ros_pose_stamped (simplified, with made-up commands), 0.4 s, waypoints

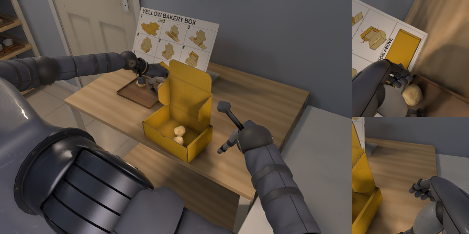R 511 -216 911, 7 53 -85, 99 -17 -2, 84, tips 14 -2 124, 21 96 125, 4 96 125, -12 97 122, -27 97 106. L 745 225 805, 23 9 -97, -81 57 -14, 58, tips 15 -11 125, 21 -83 126, 4 -83 125, -12 -84 121, -27 -86 110. Base. Camera -24 -417 1500, 60 45 -66, 56 -82 -5
right_pose: {position: {x: 0.5107, y: -0.2164, z: 0.9109}, orientation: {x: -0.736, y: -0.618, z: -0.206, w: 0.185}}
right_gripper: {position: 0.0835}
right_thumb: {thumb_x: 0.0144, thumb_y: -0.0024, thumb_z: 0.1242}
right_index: {index_x: 0.0214, index_y: 0.0964, index_z: 0.1251}
right_middle: {middle_x: 0.0039, middle_y: 0.0960, middle_z: 0.1252}
right_ring: {ring_x: -0.0124, ring_y: 0.0966, ring_z: 0.1215}
right_little: {little_x: -0.0273, little_y: 0.0969, little_z: 0.1058}
left_pose: {position: {x: 0.7450, y: 0.2249, z: 0.8053}, orientation: {x: -0.464, y: 0.877, z: -0.012, w: 0.125}}
left_gripper: {position: 0.0577}
left_thumb: {thumb_x: 0.0151, thumb_y: -0.0107, thumb_z: 0.1245}
left_index: {index_x: 0.0206, index_y: -0.0833, index_z: 0.1257}
left_middle: {middle_x: 0.0042, middle_y: -0.0834, middle_z: 0.1255}
left_ring: {ring_x: -0.0122, ring_y: -0.0837, ring_z: 0.1215}
left_little: {little_x: -0.0274, little_y: -0.0860, little_z: 0.1095}
base: {forward: 0.0000, left: 0.0000, turn_left: 0.000}

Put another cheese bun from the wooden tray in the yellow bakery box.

right_pose: {position: {x: 0.5114, y: -0.2160, z: 0.9104}, orientation: {x: -0.736, y: -0.618, z: -0.206, w: 0.185}}
right_thumb: {thumb_x: 0.0145, thumb_y: -0.0023, thumb_z: 0.1242}
right_index: {index_x: 0.0212, index_y: 0.0969, index_z: 0.1250}
right_middle: {middle_x: 0.0039, middle_y: 0.0962, middle_z: 0.1252}
right_ring: {ring_x: -0.0124, ring_y: 0.0967, ring_z: 0.1215}
right_little: {little_x: -0.0273, little_y: 0.0961, little_z: 0.1063}
left_pose: {position: {x: 0.7448, y: 0.2256, z: 0.8024}, orientation: {x: -0.464, y: 0.877, z: -0.012, w: 0.125}}
left_gripper: {position: 0.0340}
left_thumb: {thumb_x: 0.0150, thumb_y: -0.0227, thumb_z: 0.1245}
left_index: {index_x: 0.0206, index_y: -0.0723, index_z: 0.1257}
left_middle: {middle_x: 0.0042, middle_y: -0.0714, middle_z: 0.1255}
left_ring: {ring_x: -0.0122, ring_y: -0.0717, ring_z: 0.1215}
left_little: {little_x: -0.0274, little_y: -0.0750, little_z: 0.1095}
